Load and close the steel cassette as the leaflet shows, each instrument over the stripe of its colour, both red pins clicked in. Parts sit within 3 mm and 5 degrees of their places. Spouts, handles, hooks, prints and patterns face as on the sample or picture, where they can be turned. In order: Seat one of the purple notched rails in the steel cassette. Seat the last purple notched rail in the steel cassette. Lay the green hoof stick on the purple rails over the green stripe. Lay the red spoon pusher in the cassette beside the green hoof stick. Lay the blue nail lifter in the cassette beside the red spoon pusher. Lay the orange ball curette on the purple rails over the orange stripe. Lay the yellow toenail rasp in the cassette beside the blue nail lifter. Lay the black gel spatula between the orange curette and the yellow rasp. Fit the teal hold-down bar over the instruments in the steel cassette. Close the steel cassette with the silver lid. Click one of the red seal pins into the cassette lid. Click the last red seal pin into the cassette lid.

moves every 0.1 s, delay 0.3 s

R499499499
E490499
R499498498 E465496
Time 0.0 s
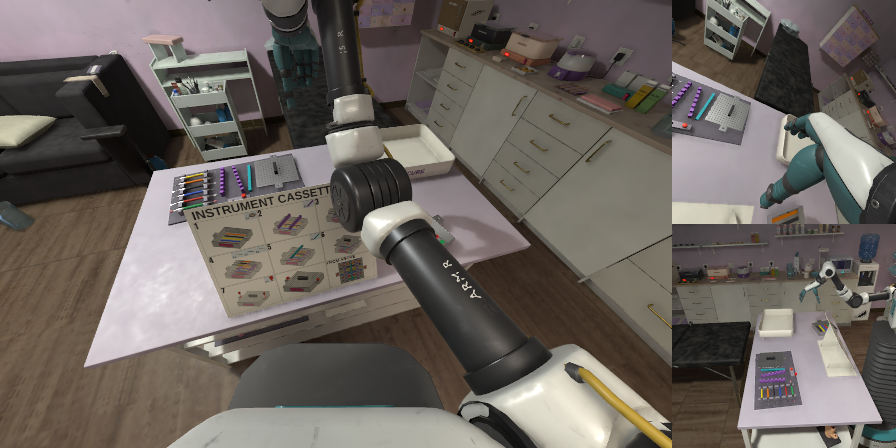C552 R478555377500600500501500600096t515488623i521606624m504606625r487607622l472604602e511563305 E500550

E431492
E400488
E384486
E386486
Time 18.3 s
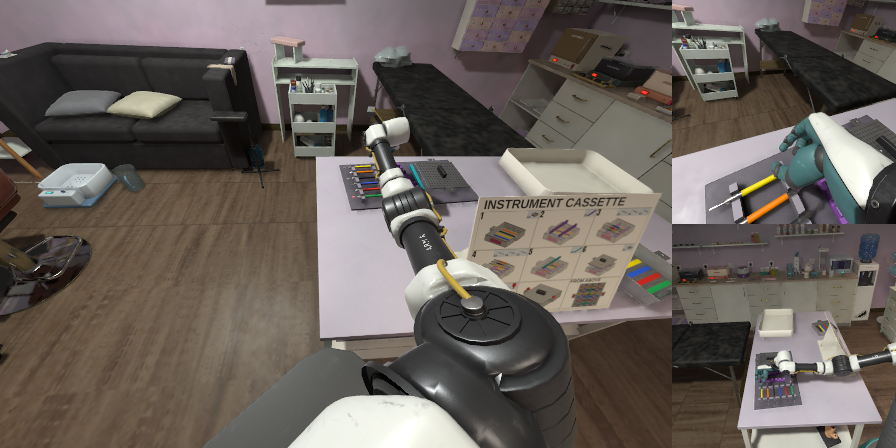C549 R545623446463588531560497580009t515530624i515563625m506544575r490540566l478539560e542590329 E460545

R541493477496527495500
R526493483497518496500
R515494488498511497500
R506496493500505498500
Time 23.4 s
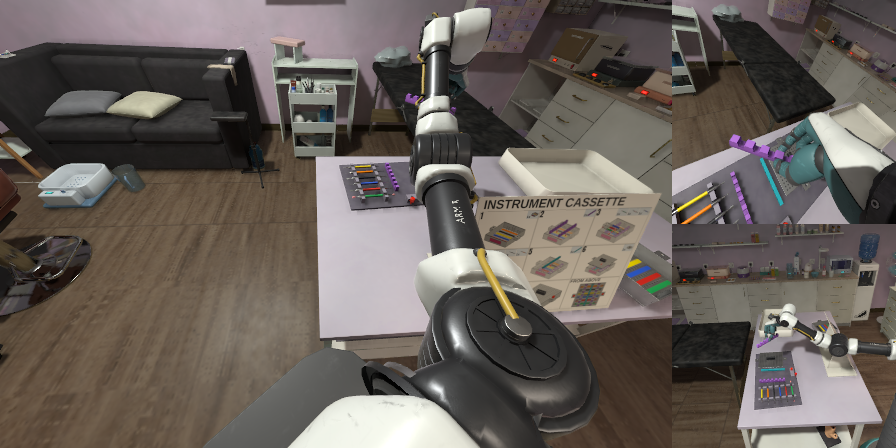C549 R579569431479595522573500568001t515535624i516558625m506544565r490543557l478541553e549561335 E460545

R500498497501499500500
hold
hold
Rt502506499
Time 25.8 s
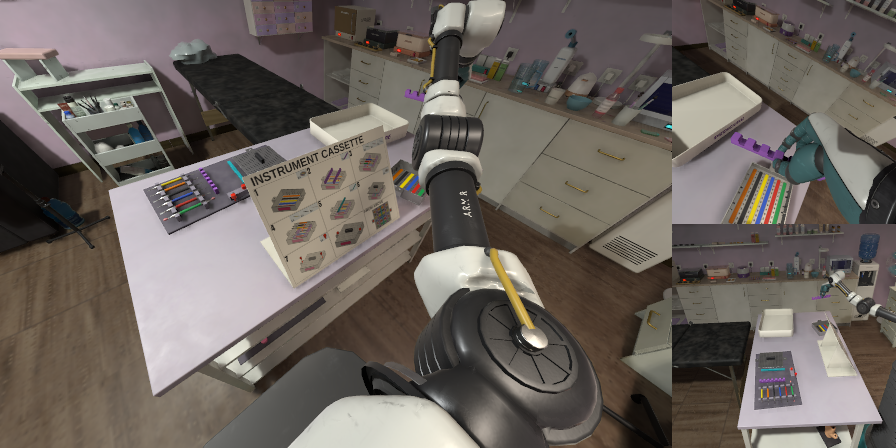C549 R579566433475595519561500579001t516535624i516558625m506544565r490543557l478541553e545553336 E460545

hold
hold
hold
hold
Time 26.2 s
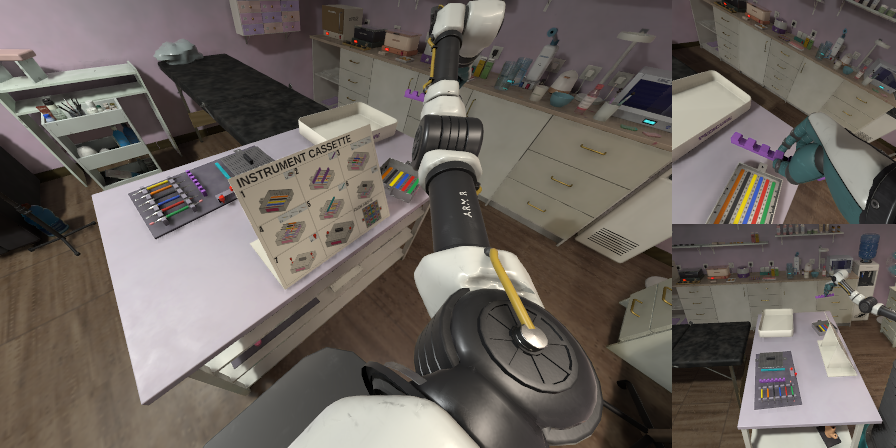C549 R579566433476595519561500579001t516535624i516558625m506544565r490543557l478541553e549553335 E460545

hold
hold
hold
R499506496
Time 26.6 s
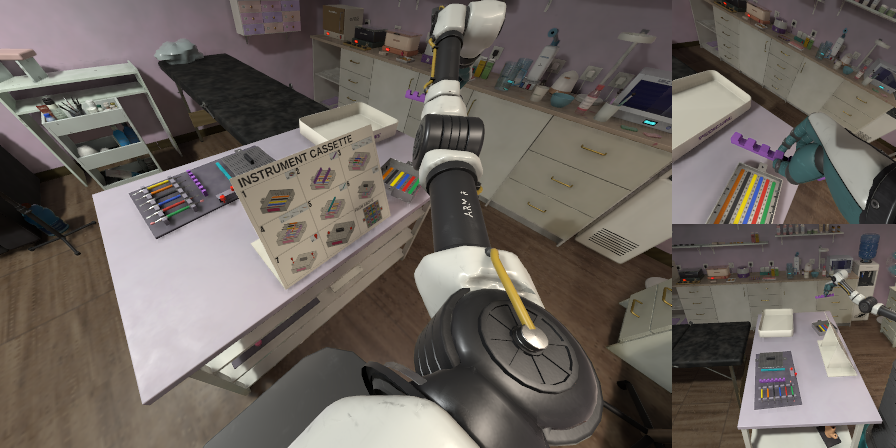C549 R580566433476595519561500579001t516535624i516558625m506544565r490543557l478541553e549553335 E460545

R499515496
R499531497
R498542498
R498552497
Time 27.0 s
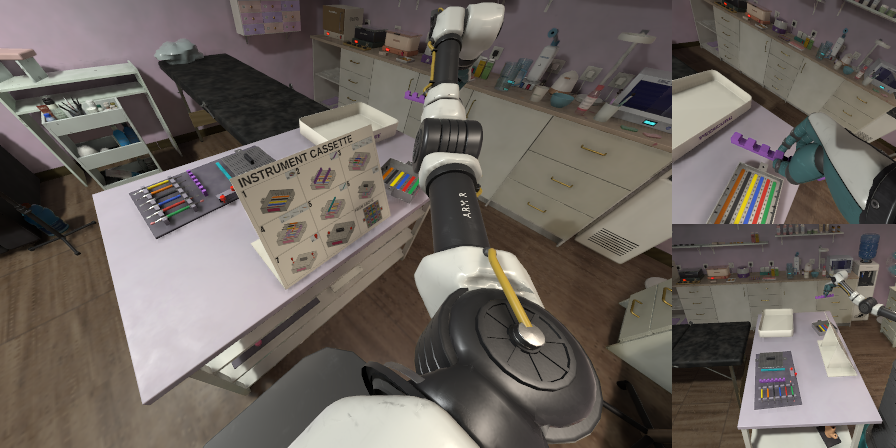C549 R579567433476595519561500579001t516535624i516558625m506544565r490543557l478541553e550554335 E460545

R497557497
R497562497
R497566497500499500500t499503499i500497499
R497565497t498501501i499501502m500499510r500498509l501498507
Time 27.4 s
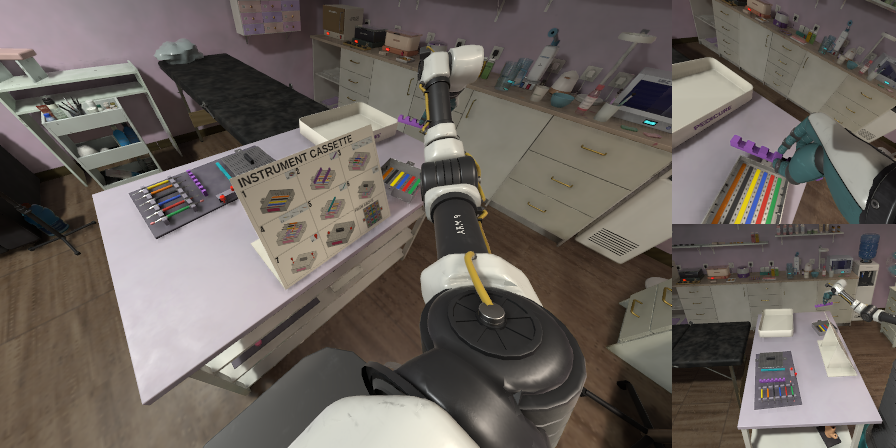C549 R579587433476595519561500579000t516538624i517555624m506544565r490543557l478541553e557571332 E460545

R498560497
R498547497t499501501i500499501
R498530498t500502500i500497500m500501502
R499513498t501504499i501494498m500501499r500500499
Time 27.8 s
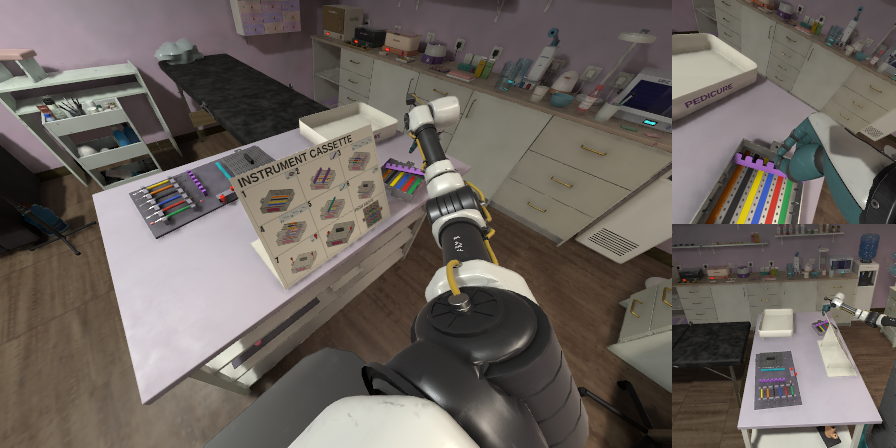C549 R577614433476595519560500580000t515540624i516554625m506543570r490541562l479539556e565585325 E460545

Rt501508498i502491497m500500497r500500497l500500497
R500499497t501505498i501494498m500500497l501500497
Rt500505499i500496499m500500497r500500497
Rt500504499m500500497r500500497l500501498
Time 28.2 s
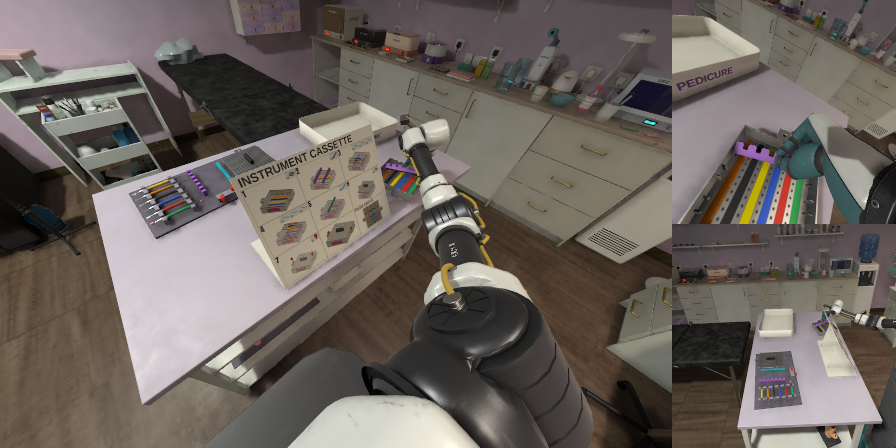C549 R577625433476595519561500580000t515540624i516553626m506544574r490541566l479539560e564590323 E460545

R502496497499500499500t500503499i500497499r500500498
R507493494498500497500t500495500i500505500m500500501r500500501l500500501
R513492492496500494500t500486500i499515501m500500504r500501503
R519494490493500491500t500484500i498517500m500500505r500501503
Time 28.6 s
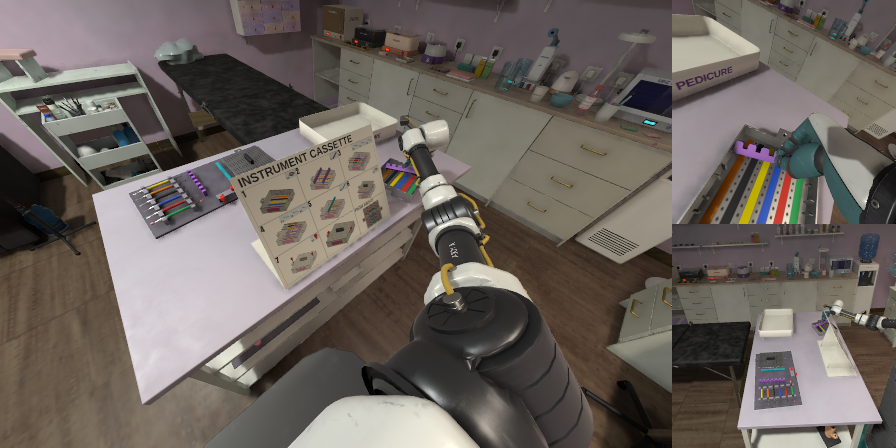C549 R577626433476595519561500580000t515541624i516552626m506544570r490540561l479540556e564590323 E460545

R520497489492500490500m500500502r500500502l500500502
R517500490494500491500i499505499m500500501r500500502
R513500492496500494500l500500502
Rr500499501
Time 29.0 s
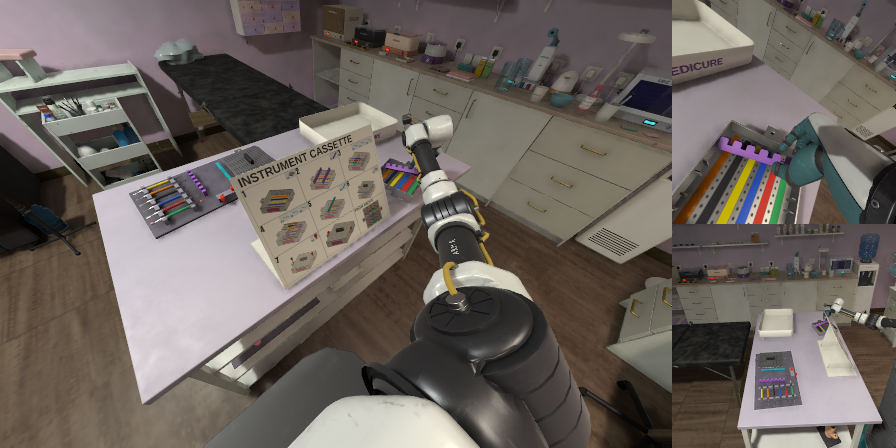C549 R583624430485598511561500580013t515528624i515566626m506544574r490541564l479539557e563588324 E460545

hold
R499498497
hold
hold
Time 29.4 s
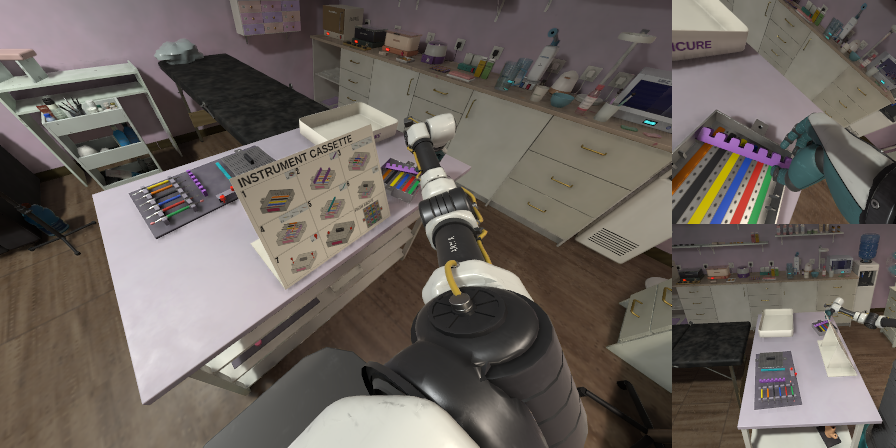C549 R588625428492599506560500580017t515524624i515569625m506544574r490541566l478539559e562587325 E460545

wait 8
R500500497
R500504497
R500507497
R499508496
R499506497
R499504497
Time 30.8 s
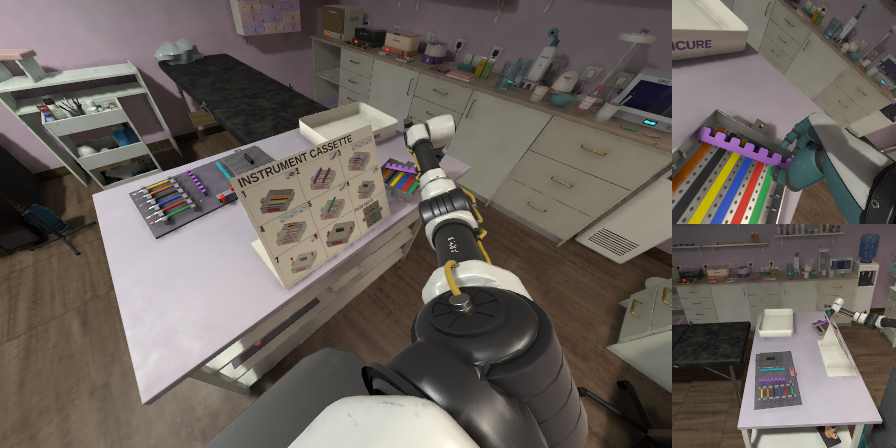C549 R588626428492599506560500580017t515524624i515569625m506544574r490540566l478539560e561587325 E460545

R500502496
R499502496
R499500496
R498500495
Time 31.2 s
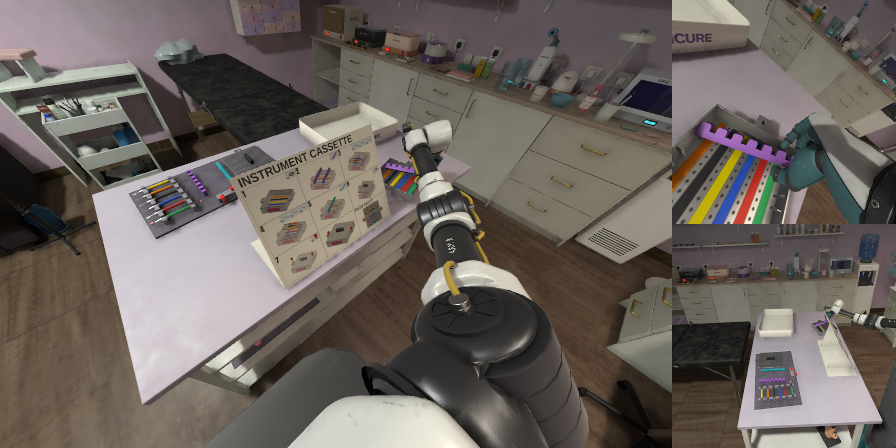C549 R588630428492599506560500580017t515524624i515569625m506544574r490540566l478539560e561588325 E460545

R498500494
R498499493
R498496494
R498495495t500505500i500495500
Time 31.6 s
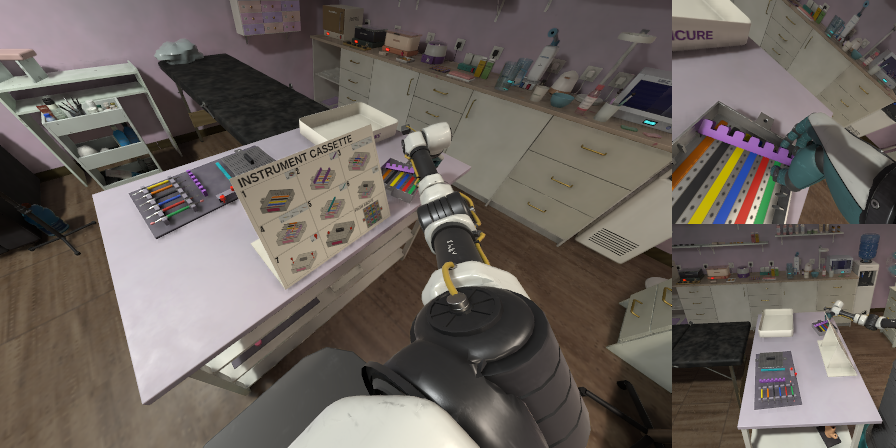C549 R588631427492599506560500580017t515524624i515569625m506544574r490540566l478539560e562589324 E460545

R498495495
R498495496t500505500i500495500
R500495497t500504500i500495500
R500495498t500504500i501495500
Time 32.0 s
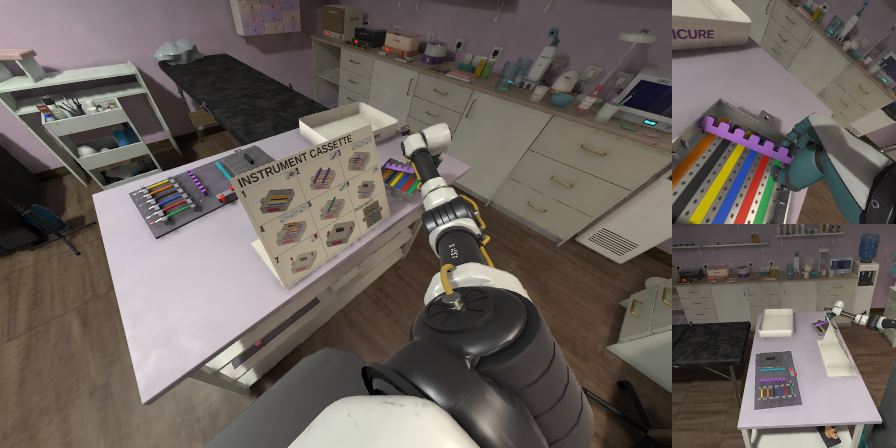C549 R587631426492599506561500580017t515524624i515569625m506544574r490540566l478539560e564591322 E460545

R500495498t500504500i501495500
R500495498t500504500i501494500
R500496498t500504500i500495500
Rt500501500i500498500
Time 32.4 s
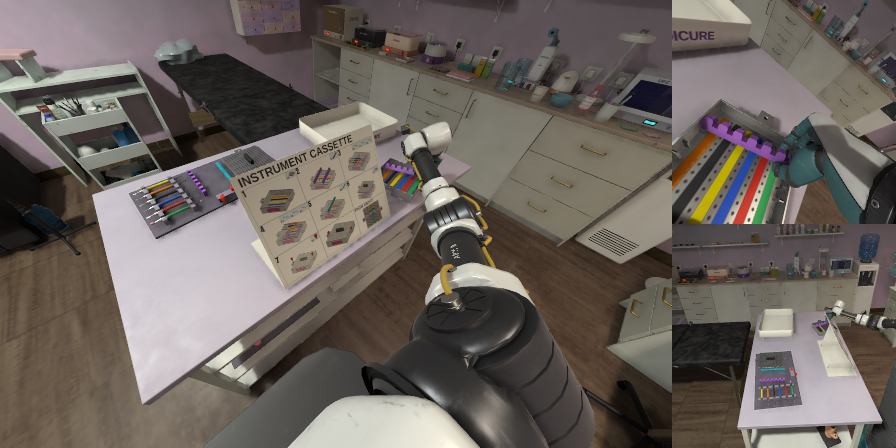C549 R587630426492599506560500580007t515531624i515562626m506544574r490540566l478539560e565591322 E460545

Rt501505498i501495498m500500499l501500499
Rt501510496i502491496m500500497r500500497l501500497
Rt501512496i502489496
Rm500500497r500500497
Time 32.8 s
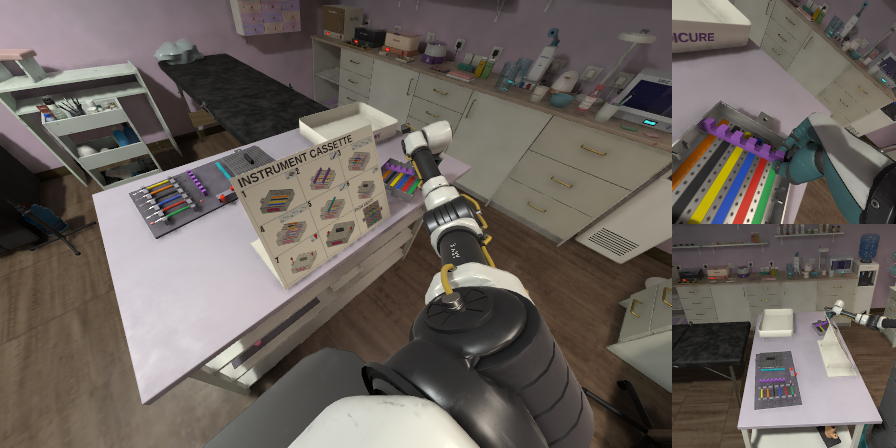C549 R587629426492599506560500580003t515533625i516558626m506544574r490540566l478539560e565590322 E460545

Rm500500497r500500497l501500498
Rm500500497l501501498
Rm500500497r500500497l501501498
Rm500500497r500500497l500500498
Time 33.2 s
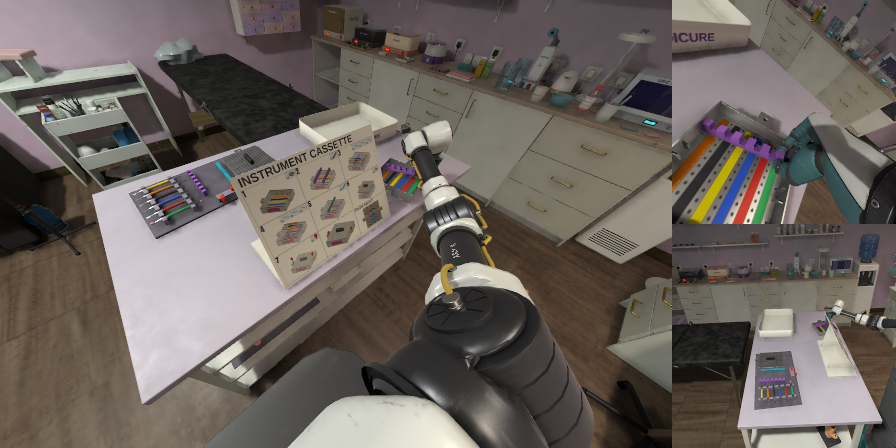C549 R587629426492599506560500580001t515534624i516556625m506544571r490540563l479539557e565590322 E460545

hold
Rm500500497r500501497l500500498
hold
hold
R502496497504500500500m500501498r500501499l500501499
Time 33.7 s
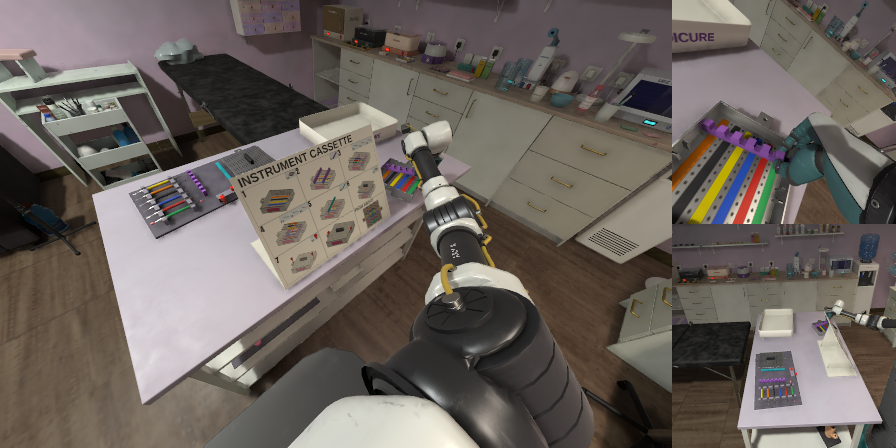C549 R587629426492599506560500580001t515534624i517556625m507544566r490540558l479540553e565590322 E460545

R502495496508500501500
R502495494511499502500
R501495494512498502500t502511497r499501499l500501499
R502495495511498502500
R500495496509498502500
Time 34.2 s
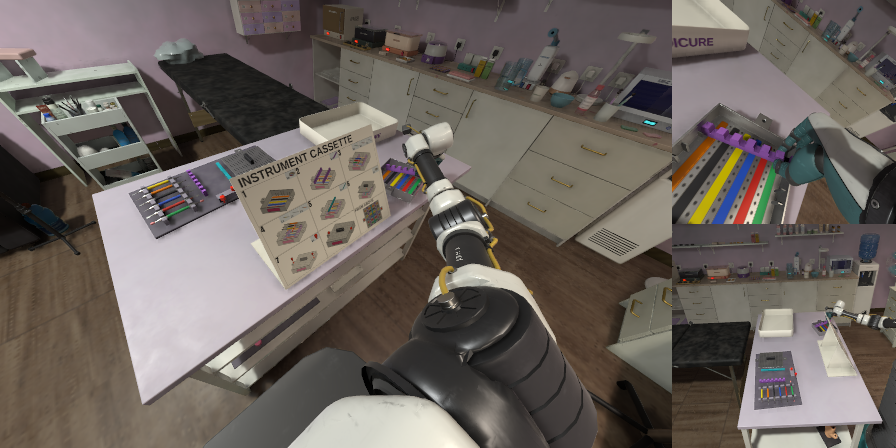C549 R588629426492599511561496579002t515534624i517556625m507545563r490541557l479541552e570591319 E460545

R499497497505499502500
R499498497
hold
hold
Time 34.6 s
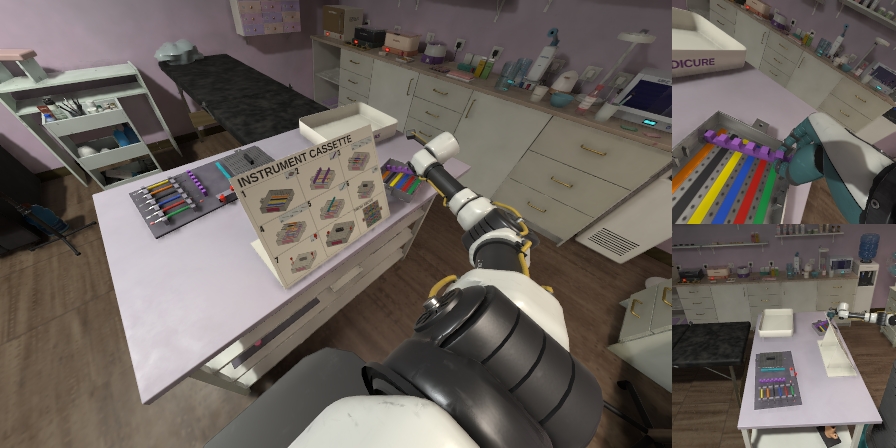C549 R588628426489596526559485580002t515534624i517556625m507545563r490542556l478542551e584588311 E460545

hold
hold
hold
hold
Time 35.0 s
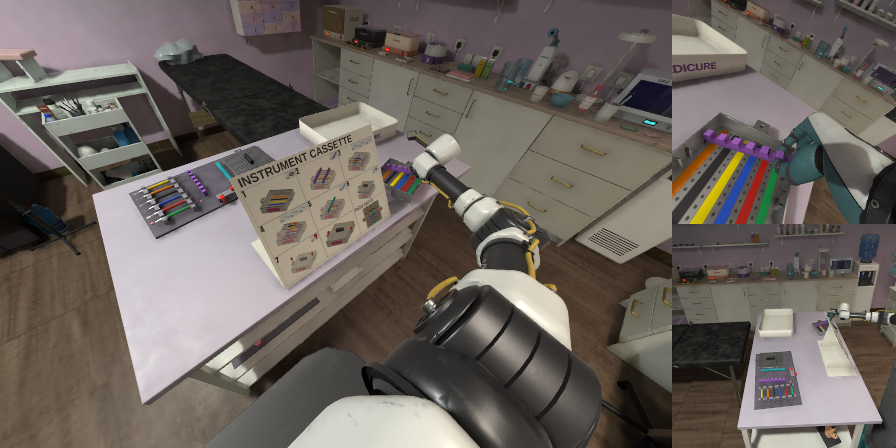C549 R587628425488595527559485580002t515534624i517556625m507545563r490542556l478542551e585587310 E460545

hold
R499494498
R498492499501501500500
R497493500
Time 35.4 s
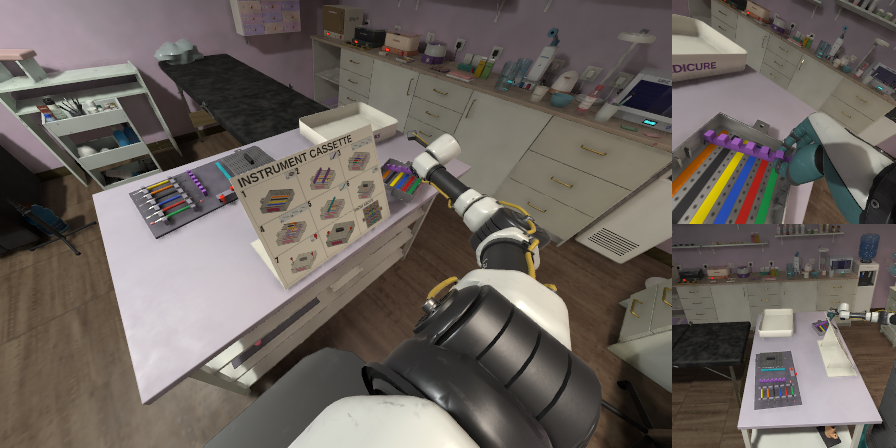C549 R587628425488595527559485580002t515534624i517556625m507545563r490542556l478542551e585587310 E460545

R497497499
R498501499
R499504499
R499506498
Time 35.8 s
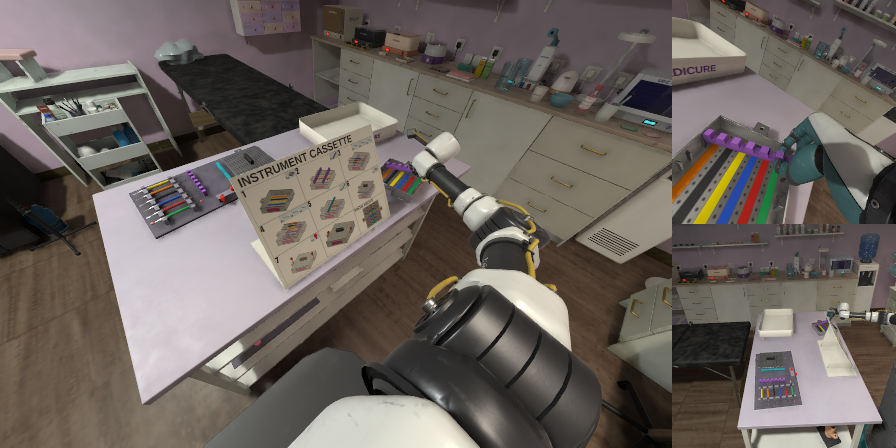C549 R587626426488595528559484579002t515534624i517556625m507545563r490542556l478542551e585587311 E460545

R499505498500500500500
R499506498
R500506498
R500506498
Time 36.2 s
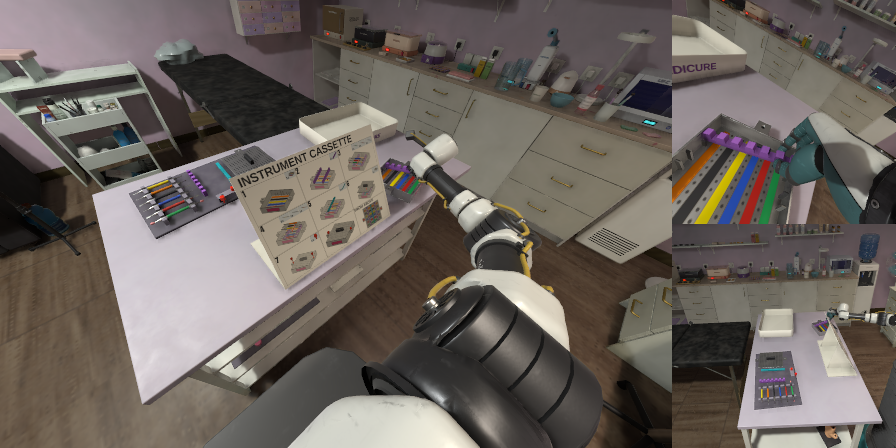C549 R587628426488595528559484579002t515534624i516556625m507545563r490542556l478542551e583589311 E460545

R500506497
R499507497
R500507498
R500504498
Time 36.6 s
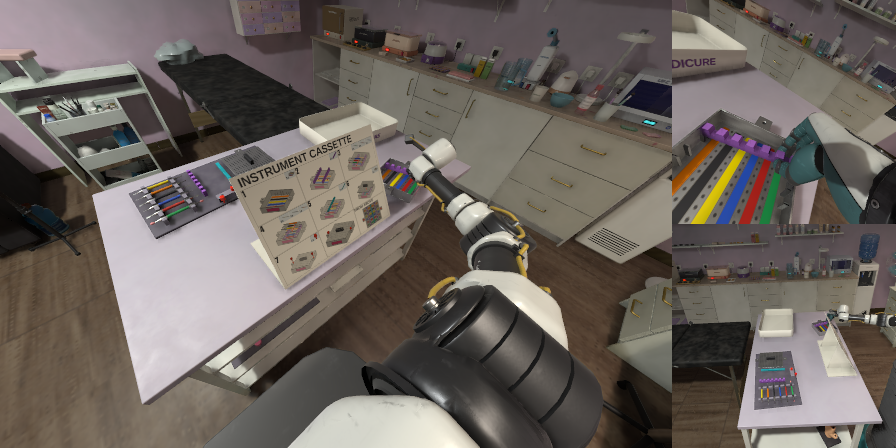C549 R587631426488595528559485579002t515534624i516556625m507545563r490542556l478542551e582591311 E460545

hold
hold
hold
hold
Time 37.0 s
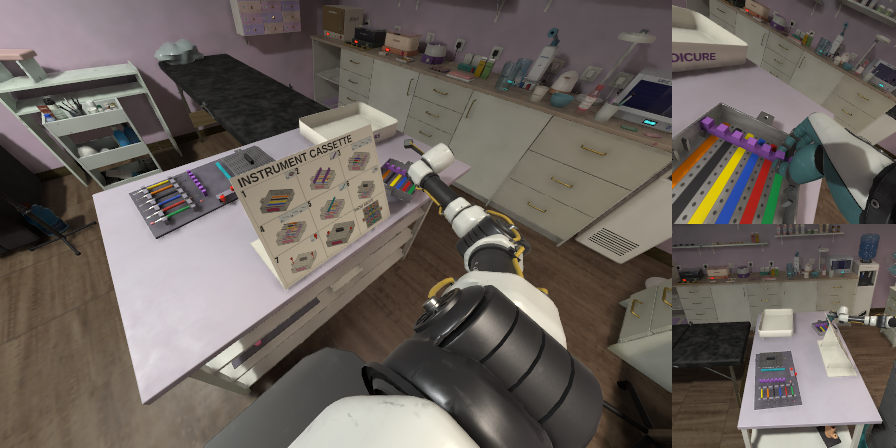C549 R587635426488595528559485579002t515534624i516556625m507545563r490542556l478542551e581593310 E460545

Rt503511497i501491497r500501500
hold
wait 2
R499498498499500498500
R499499499498501497500
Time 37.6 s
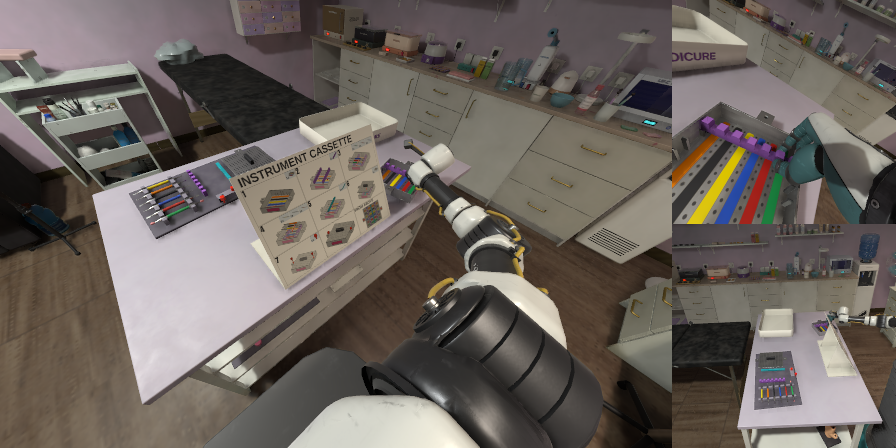C549 R587635426488595528559485579002t516534624i516557625m507545563r490543556l478542551e581593310 E460545

R499501499497501496500
R499502499497501495500
R499502499497501495500
R499502498498501497500
